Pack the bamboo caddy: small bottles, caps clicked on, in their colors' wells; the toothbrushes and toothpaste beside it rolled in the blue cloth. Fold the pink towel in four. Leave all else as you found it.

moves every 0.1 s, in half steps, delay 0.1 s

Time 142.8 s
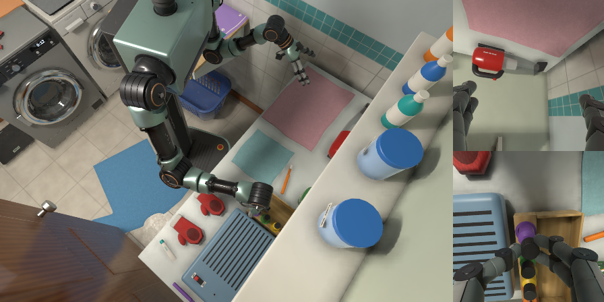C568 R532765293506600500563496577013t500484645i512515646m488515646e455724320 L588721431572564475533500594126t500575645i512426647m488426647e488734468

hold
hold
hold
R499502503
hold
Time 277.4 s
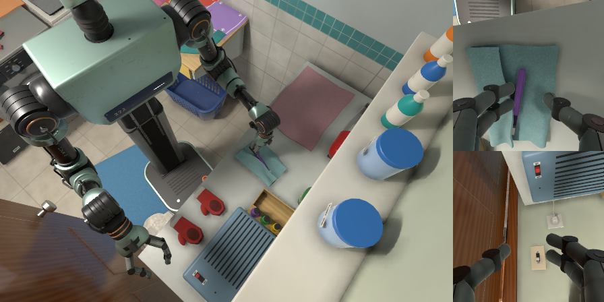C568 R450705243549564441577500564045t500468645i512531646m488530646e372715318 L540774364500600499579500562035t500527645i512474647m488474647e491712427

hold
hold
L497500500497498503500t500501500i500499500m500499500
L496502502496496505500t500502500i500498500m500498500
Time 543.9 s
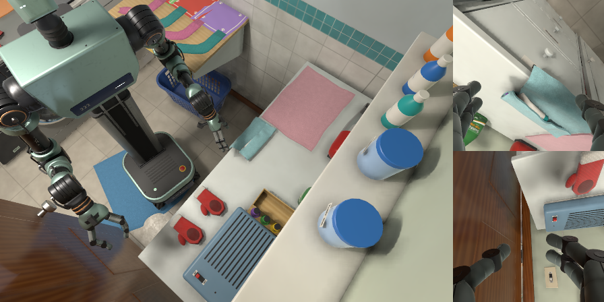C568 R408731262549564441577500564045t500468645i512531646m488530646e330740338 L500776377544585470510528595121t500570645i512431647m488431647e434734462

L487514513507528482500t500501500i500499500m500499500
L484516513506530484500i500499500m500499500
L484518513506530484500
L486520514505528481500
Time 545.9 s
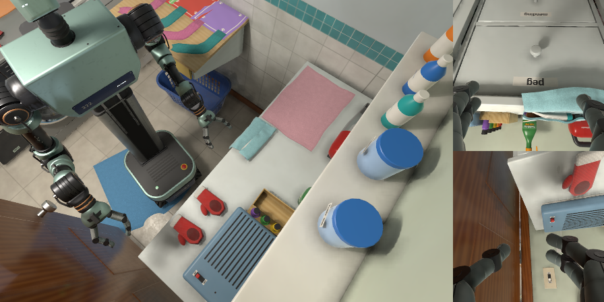C568 R410732266549564442577499564045t500468645i512531646m488530646e333740342 L494792388557564449567500574124t500571645i512430646m488430646e419724477

B492546500
B493537500
B496522500
hold
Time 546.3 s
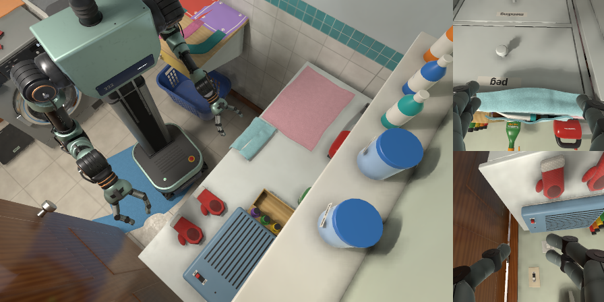C568 R425730283549564441577501564045t500468645i512531646m488530646e346740356 L509794404556564448567501574124t500571645i512430646m488430646e431724492

hold
hold
hold
hold
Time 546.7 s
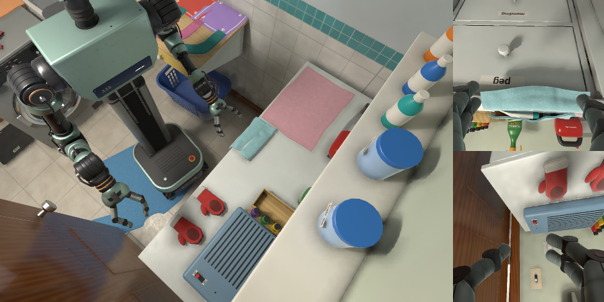C568 R422731280549564442577500564045t500468645i512531646m488530646e346740357 L506793402557564449567500574124t500571645i512430646m488430646e432724493

hold
hold
hold
hold
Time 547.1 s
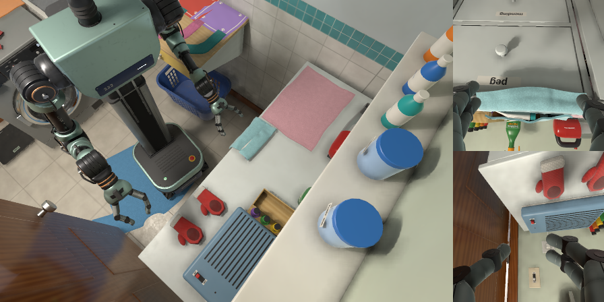C568 R424731282549564441577500564045t500468645i512531646m488530646e347740357 L508793403556564448567501574124t500571645i512430646m488430646e432724493

hold
R500502503 L500504503
R500516503e500518500 L500518503e500518500
R499534502e500536500 L500534500e500536500
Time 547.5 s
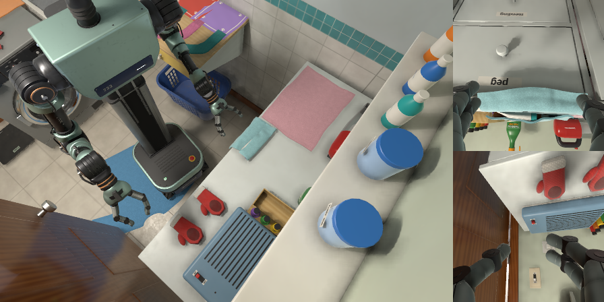C568 R424731282549564441577500564045t500468645i512531646m488530646e347740358 L507794403556564448567500574124t500571645i512430646m488430646e432724493

R499544502e500544500 L500542500e500544500
R498544499e500544503 L498544499e500544500
R500540500e501542498 L499540502e499542502
R499522502e502532494 L499524502e500530503
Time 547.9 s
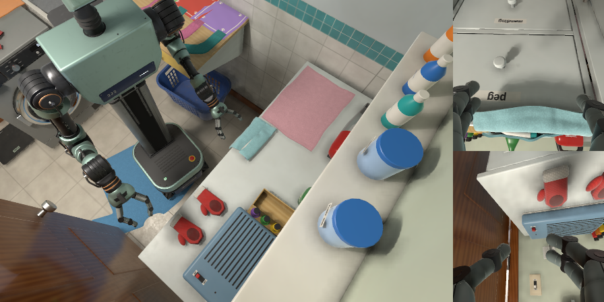C568 R424741281549564441577500564045t500468645i512531646m488530646e346749358 L507803403556564448567501574124t500571645i512430646m488430646e432733493

hold
hold
hold
hold
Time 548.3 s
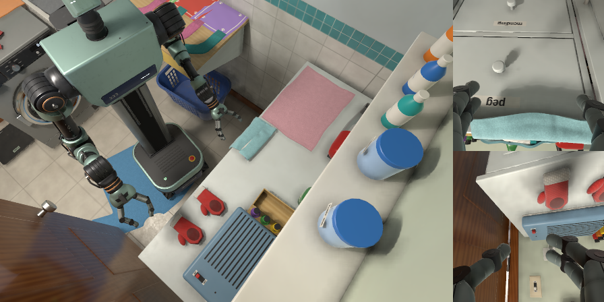C568 R424743282549564441577500564045t500468645i512531646m488530646e347753357 L507806403556564448567500574124t500571645i512430646m488430646e432737493

hold
L508502499494500498500
L518504497487500497500
L530508489481500495500
L540508476480500493500
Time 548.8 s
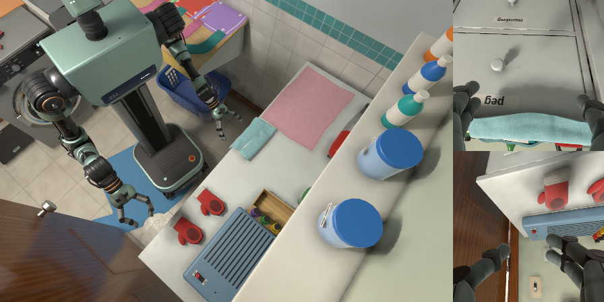C568 R424743282549564441577500564045t500468645i512531646m488530646e347753357 L509806403557561446567503574124t500571645i512430646m488430646e434737493

R500500500 L549506463484500492500
L554502457489500491500
L544500463494500495500
L528498476
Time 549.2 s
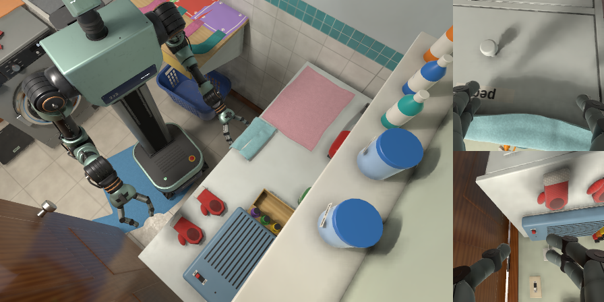C568 R424743282549564441577500564045t500468645i512531646m488530646e347753357 L520807395560551439568508573124t500571645i512430646m488430646e441742488

L513498490
hold
hold
hold
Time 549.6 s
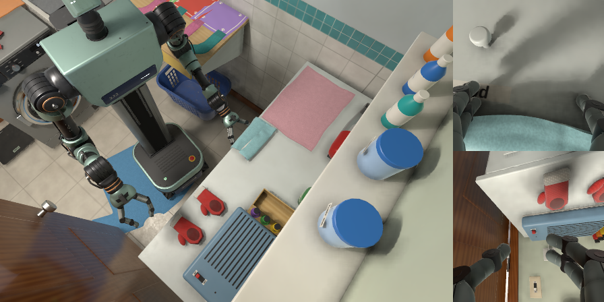C568 R424743281549564441577500564045t500468645i512531646m488530646e347753357 L524807392561550438568508573124t500571645i512430646m488430646e444744485

hold
L499496502
L499494502498500499500
L496492502
L495490503
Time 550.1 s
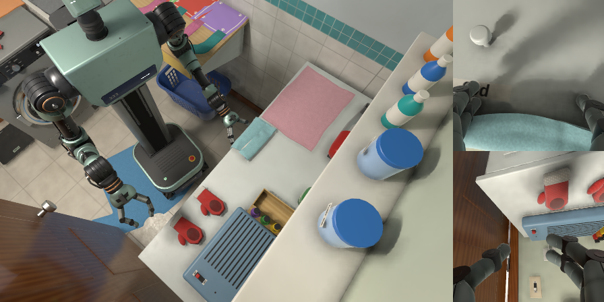C568 R424743281549564441577500564045t500468645i512531646m488530646e347753357 L524807392561549438568509573124t500571645i512430646m488430646e444744485

L495490503500498500500
L493490505500496500500
L492490506
L492490506500498500500
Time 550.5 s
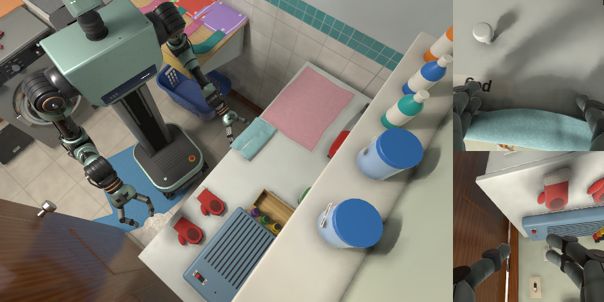C568 R424743281549564441577500564045t500468645i512531646m488530646e347753357 L522805393562549439567509574124t500571645i512430646m488430646e442743486

L492490506500496500500
L492490506
L491492505500498500500
L493490505500498500500
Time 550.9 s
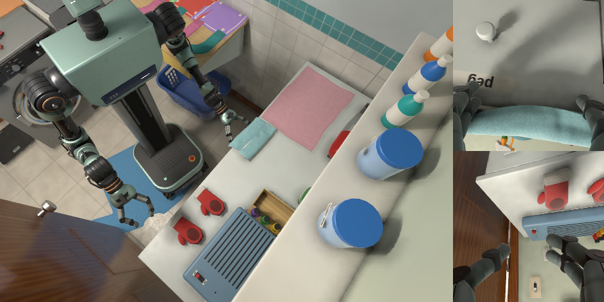C568 R424743281549564441577500564045t500468645i512531646m488530646e347753357 L521803394563549440565509575124t500571645i512430646m488430646e441743487

L493488505500496500500
L493488505
L495488503500498500500
L497488503500498500500
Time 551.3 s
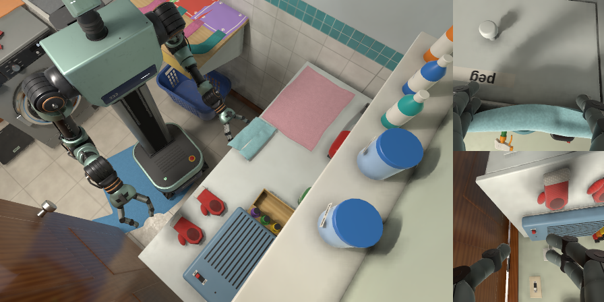C568 R424743281549564441577500564045t500468645i512531646m488530646e347753357 L520801395564550441564509577124t500571645i512430646m488430646e439742488

L497488503500498500500
L497488503500498500500
L496488502
L497488500
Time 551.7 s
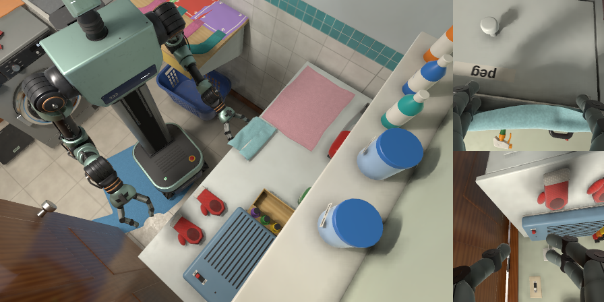C568 R424743281549564441577500564045t500468645i512531646m488530646e347753357 L519799395565550442562509578124t500571645i512430646m488430646e438741489

L499486502
L500486500
L500488500
L499488502
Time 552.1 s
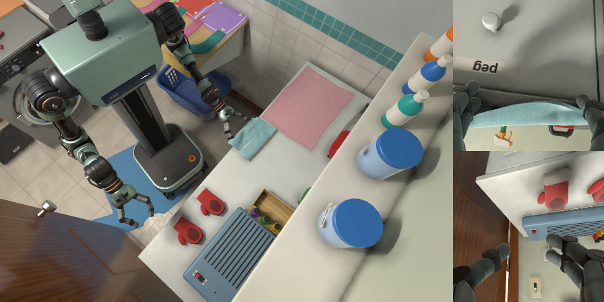C568 R424743281549564441577500564045t500468645i512531646m488530646e347753357 L519796395565550442562509578124t500571645i512430646m488430646e438740490

L499486502
L500486500
L501488498
L503488497
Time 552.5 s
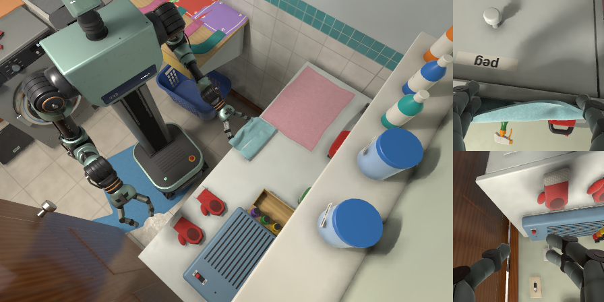C568 R424743281549564441577500564045t500468645i512531646m488530646e347753357 L519794395565550443562509578124t500571645i512430646m488430646e439740491

L503488497
L504488498
L504488498
L503488497
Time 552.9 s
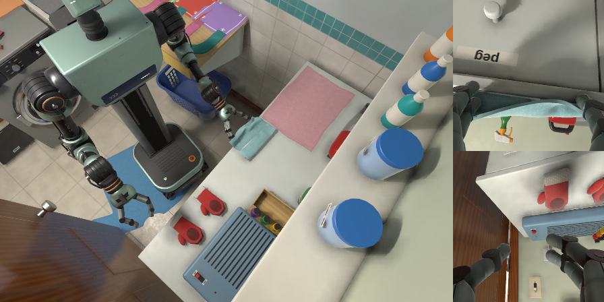C568 R424743281549564441577500564045t500468645i512531646m488530646e347753357 L520791394565550443562509578124t500571645i512430646m488430646e440740491

L501488498
L501488498500502497500
L504488498
L505490497500504500500
